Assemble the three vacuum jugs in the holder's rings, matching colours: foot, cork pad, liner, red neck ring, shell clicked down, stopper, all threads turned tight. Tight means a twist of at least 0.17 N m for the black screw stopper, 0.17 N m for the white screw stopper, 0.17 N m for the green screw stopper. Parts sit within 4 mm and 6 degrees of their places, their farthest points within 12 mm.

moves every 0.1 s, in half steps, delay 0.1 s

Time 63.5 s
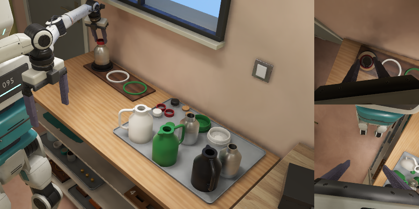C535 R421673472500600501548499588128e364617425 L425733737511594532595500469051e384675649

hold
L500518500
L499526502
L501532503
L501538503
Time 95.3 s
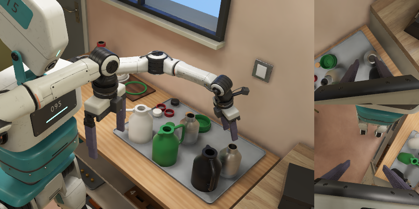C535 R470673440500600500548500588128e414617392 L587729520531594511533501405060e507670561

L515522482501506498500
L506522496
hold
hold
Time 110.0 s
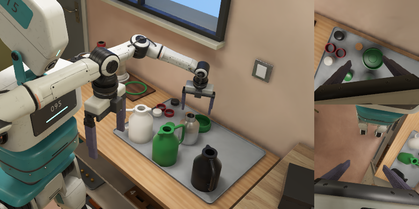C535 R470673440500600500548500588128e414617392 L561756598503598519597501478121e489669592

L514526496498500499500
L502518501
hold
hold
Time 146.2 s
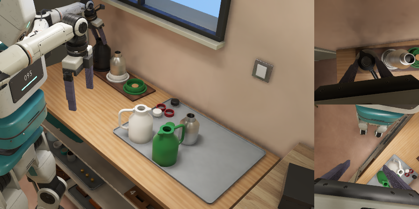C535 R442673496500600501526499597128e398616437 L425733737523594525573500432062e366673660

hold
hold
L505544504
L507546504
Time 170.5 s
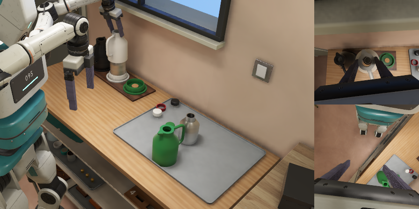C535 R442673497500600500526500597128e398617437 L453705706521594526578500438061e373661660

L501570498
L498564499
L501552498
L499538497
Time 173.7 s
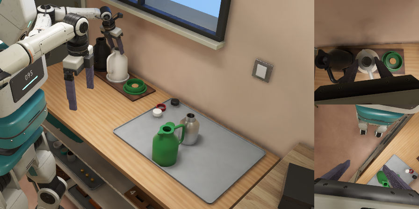C535 R442673497500600500526500597128e398616437 L453733706521594526578500438061e370664660

L500496500
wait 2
L500502500
L500506500500500500519
hold
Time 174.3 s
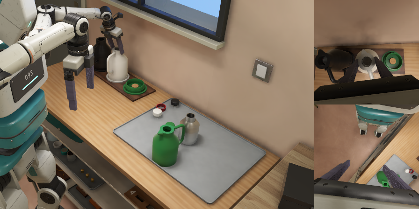C535 R442673497500600500526500597128e398616437 L453732706521594526578500438061e370664660

hold
hold
hold
hold
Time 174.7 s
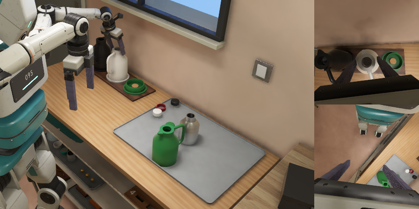C535 R442673497500600500526500597128e398616437 L453733707521594526578500438080e370664660

hold
L500488500
L500474500
L501456498
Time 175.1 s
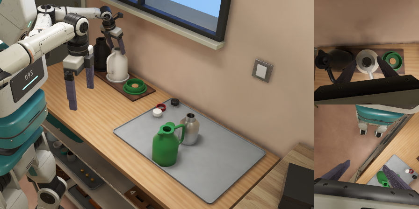C535 R442673497500600500526500597128e398616437 L454731707521594526578500438080e370664660

L503448491
L512460470
L524476447503500499481e500500500
L540488431503500497500e508506503
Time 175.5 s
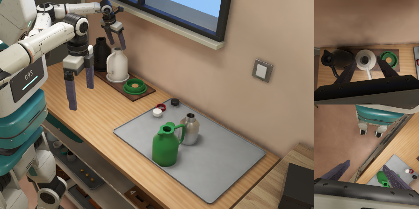C535 R442673497500600500526500597128e398616437 L455723703521594526578500438080e370662660

L552496420503500497500
L563512420503500497500
L568526424503500499500
L570536429503500499500
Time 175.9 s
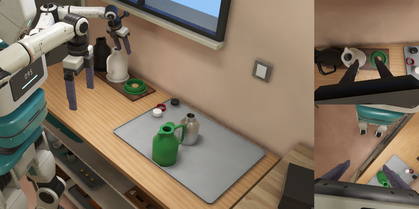C535 R442673497500600500526500597128e398615436 L465722687523593529579500438061e375663661

L571540433503500497500
L572542436503500497500e572522499
L574540436503500497500
L575540439503500497500
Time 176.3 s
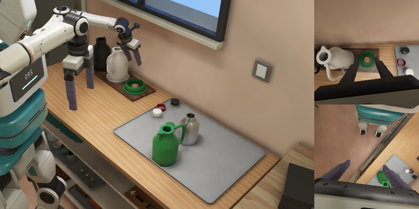C535 R442673497500600500526500597128e398616437 L482732670524592532579501438061e390665661

L577540441503500497500
L578540444503500497500
L582540445503502497500
L583540448503502497500
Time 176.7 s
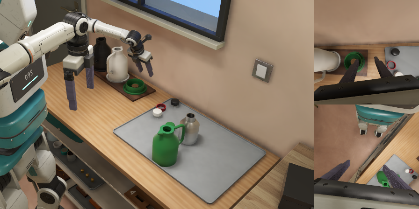C535 R442673497500600500526500597128e398616437 L499740657526591534579501439061e408670657

L584540450503500497500
L587538455504500495500
L588538458
L591534463503500497500
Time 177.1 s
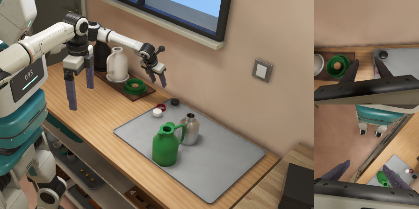C535 R442673497500600500526500597128e398616437 L517749646527589536579501439061e426677647

L593530468503500497500e578518425
L582528477503500497500e565514427
L561524487503502497500
L534526494
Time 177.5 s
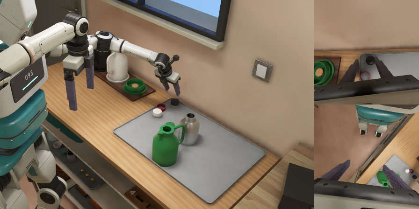C535 R442673497500600500526500597128e398616437 L535756639528588538579501439061e443682631

L513526500
L504516501
L502504501501500498500
L500500500
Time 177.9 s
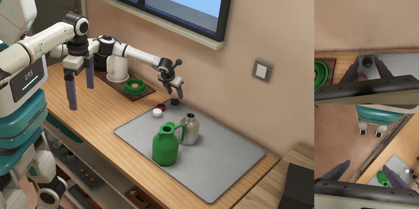C535 R442673497500600500526500597128e398616437 L538761639529588538579501438061e446685625

hold
L499502502
L499512502
L499524502
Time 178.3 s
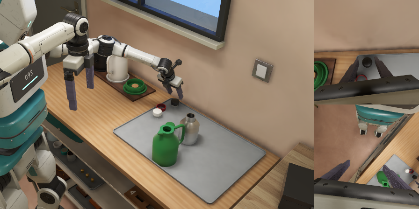C535 R442673497500600500526500597128e398616437 L538761639530588538579500438061e446685626

L500538500
L499544502
L501536503
L500524500
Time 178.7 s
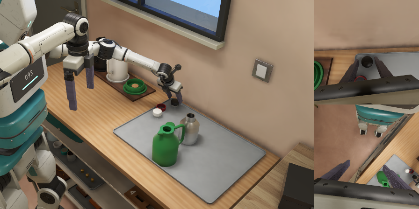C535 R442673497500600500526500597128e398616437 L538769639529588538579501438061e447688623

L500512500
hold
hold
L500500500498500499477
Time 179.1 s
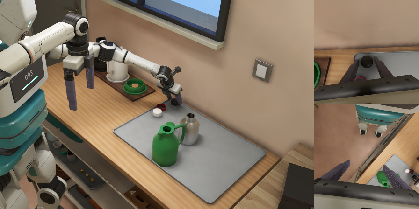C535 R442673497500600500526500597128e398616437 L538771639529588538579500438061e447690622

L500500500
hold
hold
hold
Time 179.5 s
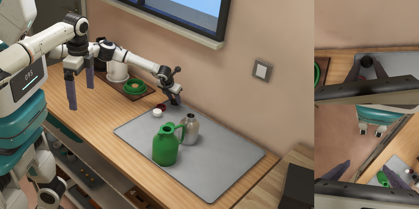C535 R442673497500600500526500597128e398616437 L538772639530588537579500438045e447690622

hold
L500500500500500500492
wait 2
L500486500500500500490
L498470499
L490454505500498500500
L475448511500494500500
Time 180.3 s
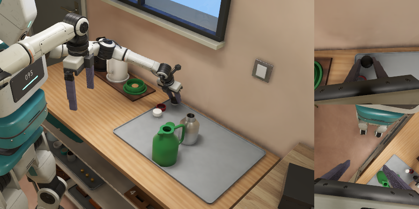C535 R442673497500600500526500597128e398616437 L538767639530588538579500438044e446688624

L449450521500488500500
L422456531500484500500
L408456541500482500500
L404454546499480502500
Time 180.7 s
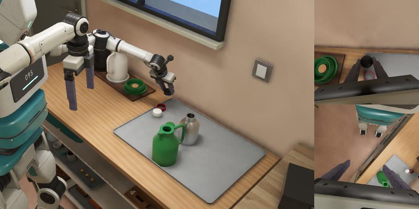C535 R442673497500600500526500597128e398616437 L525757645527587540584499446044e438683636

L406452548499478504500
L409450550499478502500
L411450552499478502500
L411450557499478502500
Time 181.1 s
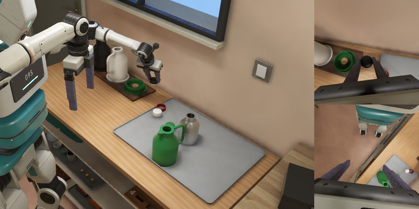C535 R442673497500600500526500597128e398616437 L505746656521587544591499459044e423676649

L413448557499478502500
L414448560499478502500
L416448560499478502500
L418448561500478500500
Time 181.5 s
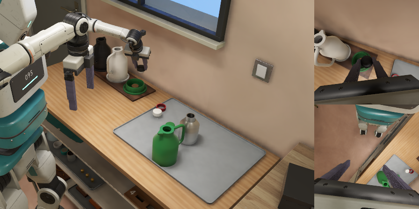C535 R442673497500600500526500597128e398616437 L487734669513588546597499474044e408671657

L420446562500478500500
L421446564501478503500
L422448562499480502500e445490507
L421452564500480500500e444496504
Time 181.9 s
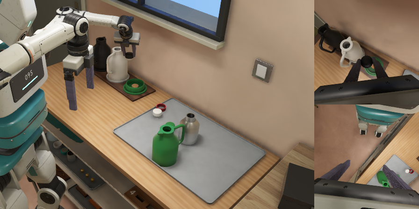C535 R442673497500600500526500597128e398616437 L470723683505588548600500490044e394666661

L419464570500478500500e442494502
L418480576501476503500e448492499
L419492578501476503500e456492498
L420498581502476501500e461496497
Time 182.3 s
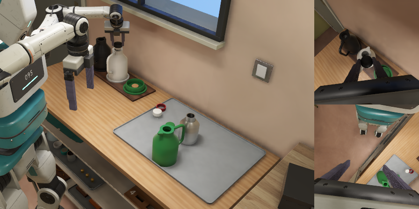C535 R442673497500600500526500597128e398616437 L452716698497588547600500507044e381664661

L421498583500476500500
L424498586500476500500
L430496588502478501500
L439494587502478501500
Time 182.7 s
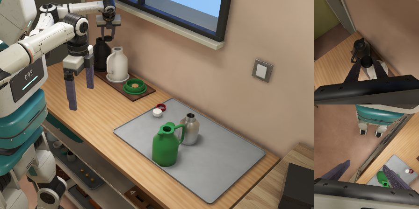C535 R442673497500600500526500597128e398616437 L438716715489588546597500523044e374663661

L452496574502482501500
L466504556502486501500
L481514532e508512503
L494522513e498510499
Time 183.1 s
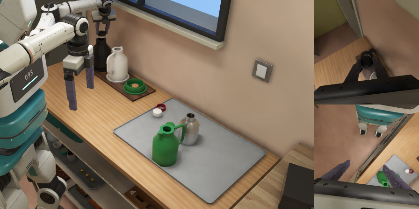C535 R442673497500600500526500597128e398616437 L427716731483588544593500536044e376663661

L499518502
hold
L503498499
hold
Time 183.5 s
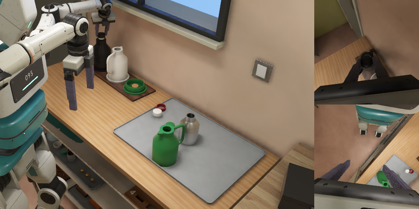C535 R442673497500600500526500597128e398617437 L426719733482588544593500537044e376664661

hold
hold
L497500509
L494500519
L493500521
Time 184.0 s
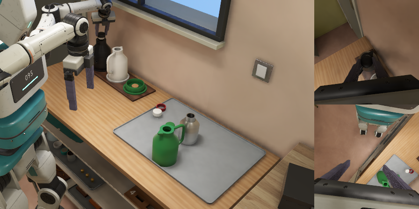C535 R442673497500600500526500597128e398616437 L426719733482588544593500537044e376664661

L494502519
L496508513
L498516506
L500522500
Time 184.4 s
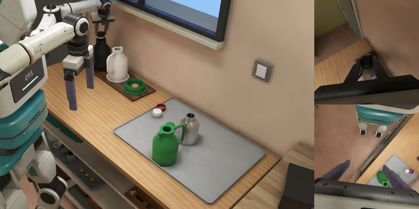C535 R442673497500600500526500597128e398617437 L425720737482588544593500537044e378664661

L500522500
L500518500
L500516500500502500500
L503510499501518498500
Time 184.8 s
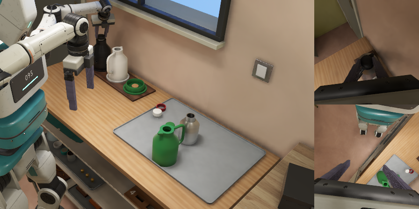C535 R442673497500600500526500597128e398617437 L425724738482588544593500537044e378664661

L502508501500538500500
L504508501498558499500e439506492
L504508501498574499500e427512486
L504508499500580500500e430512483
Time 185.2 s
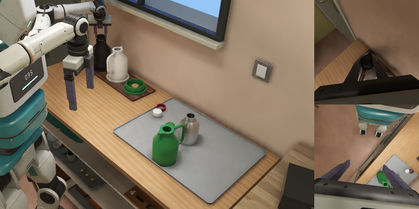C535 R442673497500600501526499597128e398616437 L425724738498588548600500505044e369664660

L504508499500582500500e441518482
L504508499497582501500e458528486
L504508499499582502500
L504508499500582500500
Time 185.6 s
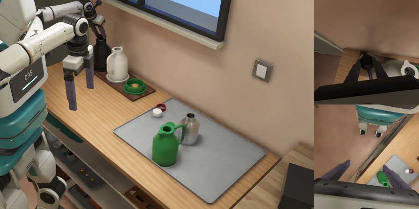C535 R442673497500600501526499597128e398616437 L426724737525588541585500448044e356668657

L503508499499582502500
L503508499499582502500
L503508499499580502500
L503508499499568502500
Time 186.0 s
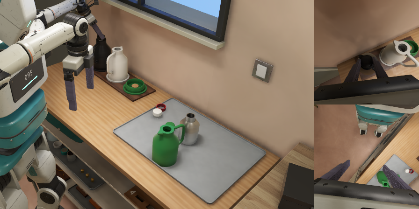C535 R442673497500600501526499597128e398616437 L426724737544588519540500408044e359673658

L503508499500550500500
L503508499502528501500
hold
hold
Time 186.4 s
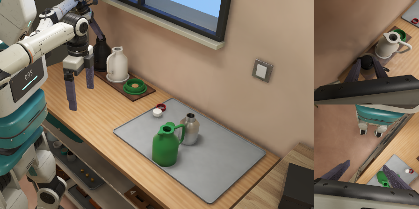C535 R442673497500600501526499597128e398616437 L426724737548588505511500401044e373671661

L502504501499500502513
L502502501499498502500
L501502503500482500500e466512495
L499502502500462500500
